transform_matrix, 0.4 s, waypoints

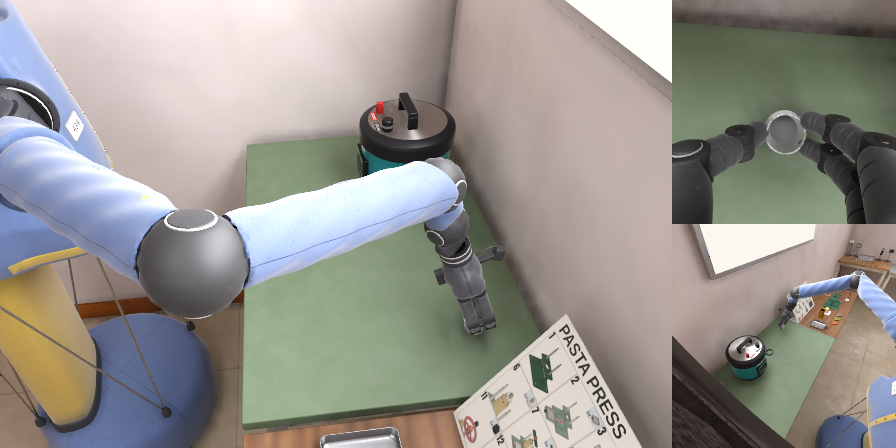R 858 -576 56, 33 -6 -94, -18 -98 0, 30, tips 0 -27 176, 15 26 178, -15 26 179. Base. Camera 393 -1173 916, 21 72 -66, 95 -31 -3
matrix: 0.926 -0.184 0.330 0.858 -0.175 -0.983 -0.059 -0.576 0.335 -0.003 -0.942 0.056; gripper: 0.030; thumb: 0.000 -0.027 0.176; index: 0.015 0.026 0.178; middle: -0.015 0.026 0.179
base: 0.000 0.000 0.000

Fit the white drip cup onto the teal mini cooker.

matrix: 0.929 -0.158 0.334 0.856 -0.148 -0.987 -0.057 -0.565 0.339 0.003 -0.941 0.102; gripper: 0.015; thumb: 0.000 -0.015 0.173; index: 0.015 0.018 0.175; middle: -0.015 0.015 0.175
